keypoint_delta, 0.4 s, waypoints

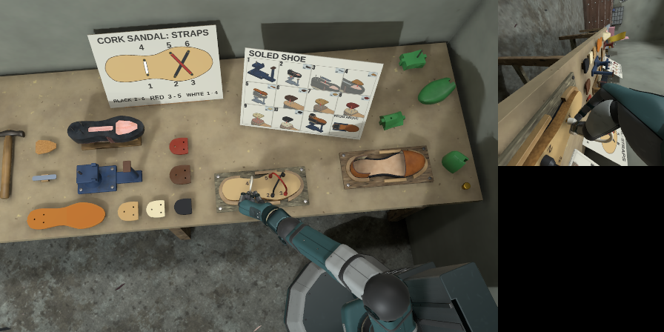R 12 1420 318, 3 71 70, -100 0 4, 0, tips 14 37 124, 16 56 126, 7 44 67. Base. Camera 1482, 0 96 28, 100 0 0

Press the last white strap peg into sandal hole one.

R507508503487500501488494503t501506499i501492498m500500503 B500500500
